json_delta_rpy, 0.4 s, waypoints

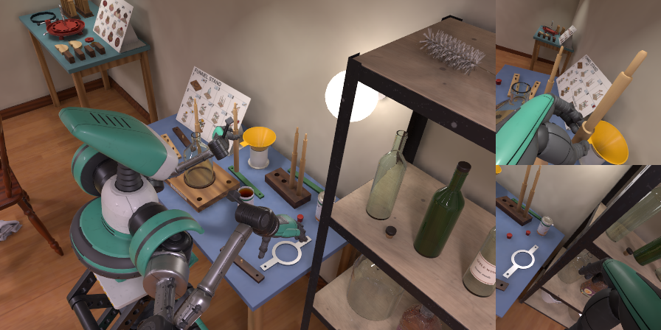R 297 -360 1124, 0 0 -100, 100 -1 0, 96, tips 15 -12 123, 21 106 124, 4 106 125, -13 107 122, -28 104 102. L 578 218 1017, 86 10 -51, 12 -99 1, 16, tips 14 -32 124, 23 -62 125, 7 -62 125, -10 -42 56, -22 -42 51. Base. Camera -221 -877 2045, 47 59 -66, 79 -62 1

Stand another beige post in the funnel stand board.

{"right": {"position": {"x": -0.2, "y": -0.3, "z": -0.3}, "thumb": {"thumb_x": 0.0, "thumb_y": 0.1, "thumb_z": 0.0}, "index": {"index_x": 0.0, "index_y": -0.1, "index_z": 0.0}, "ring": {"ring_x": 0.0, "ring_y": -0.1, "ring_z": 0.0}}, "left": {"position": {"x": -28.6, "y": 17.6, "z": -46.3}, "rotation": {"roll": 0.5, "pitch": 0.6, "yaw": 7.9}, "grip": 0.01, "thumb": {"thumb_x": 2.7, "thumb_y": -18.5, "thumb_z": -6.2}, "index": {"index_x": -1.6, "index_y": 10.8, "index_z": -3.7}, "middle": {"middle_x": -0.7, "middle_y": 9.0, "middle_z": -4.0}, "ring": {"ring_x": -0.2, "ring_y": -0.2, "ring_z": -0.3}, "little": {"little_x": 0.7, "little_y": 0.9, "little_z": 0.8}}, "base": {"forward": 0.1, "left": -0.3, "turn_left": 0.0}}
